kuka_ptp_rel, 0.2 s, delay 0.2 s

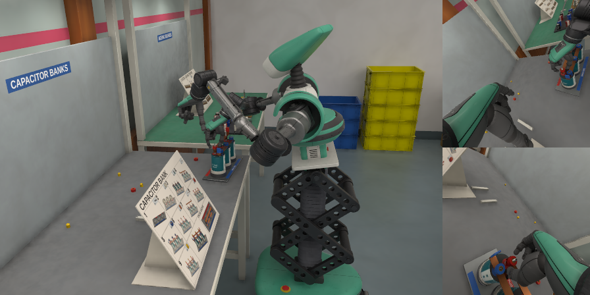R joints 72 30 -66 127 44 -92 57, 422 22 157, 0 1 -100, 91 42 1, 17, tips 15 25 124, 15 69 126, 6 44 74, -10 40 66, -21 39 59. L joints 75 75 -31 113 101 -88 -2, 448 277 334, 0 -1 -100, -76 65 -1, 71, tips 15 12 123, 15 -106 124, 6 -42 76, -10 -40 66, -21 -39 59. Torso joints 214. Base. Camera 85 1673 784, 17 -92 -36, -98 -17 -3

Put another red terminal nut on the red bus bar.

R: PTP_REL {A1 1.85, A2 0.21, A3 3.04, A4 0.66, A5 3.56, A6 -2.43, A7 -0.69}
R: GRIP(16.9)
L: PTP_REL {A1 0.52, A2 -4.73, A3 -1.94, A4 1.04, A5 -3.23, A6 0.29, A7 2.37}
L: GRIP(47.4)
L: SET_thumb({thumb_x 0.0, thumb_y -5.6, thumb_z 0.2})
L: SET_index({index_x 0.2, index_y 11.3, index_z -0.2})
